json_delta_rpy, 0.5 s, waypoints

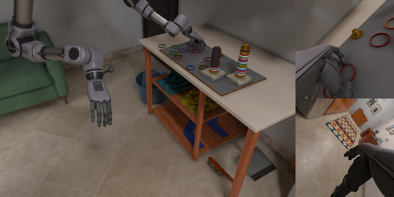R 299 -288 766, -8 -23 -97, 89 -46 3, 96, tips 15 -12 123, 26 105 124, 5 106 125, -16 106 122, -40 102 103. L 322 568 681, 0 0 -100, -66 -75 0, 32, tips 15 -14 111, 24 -79 113, 5 -43 74, -11 -40 66, -27 -38 59. Base. Camera 855 -779 1363, -45 66 -59, 84 54 -4

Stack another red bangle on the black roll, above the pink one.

{"right": {"position": {"x": 0.1, "y": 0.0, "z": 0.2}, "rotation": {"roll": 0.3, "pitch": 0.0, "yaw": 0.0}, "thumb": {"thumb_x": 0.0, "thumb_y": 0.1, "thumb_z": 0.0}, "index": {"index_x": 0.0, "index_y": -0.1, "index_z": 0.0}, "middle": {"middle_x": 0.0, "middle_y": -0.1, "middle_z": 0.0}, "ring": {"ring_x": 0.0, "ring_y": -0.1, "ring_z": 0.0}, "little": {"little_x": 0.0, "little_y": -0.1, "little_z": 0.0}}, "left": {"position": {"x": -1.1, "y": 1.7, "z": -2.0}, "rotation": {"roll": 1.0, "pitch": -1.1, "yaw": 0.0}, "thumb": {"thumb_x": 0.1, "thumb_y": 0.7, "thumb_z": -0.4}, "index": {"index_x": -0.2, "index_y": -0.5, "index_z": -0.3}, "middle": {"middle_x": 0.0, "middle_y": 0.4, "middle_z": -0.3}, "ring": {"ring_x": 0.0, "ring_y": 0.0, "ring_z": 0.2}, "little": {"little_x": 0.0, "little_y": 0.1, "little_z": -0.8}}, "base": {"forward": 0.1, "left": -0.1, "turn_left": 0.0}}
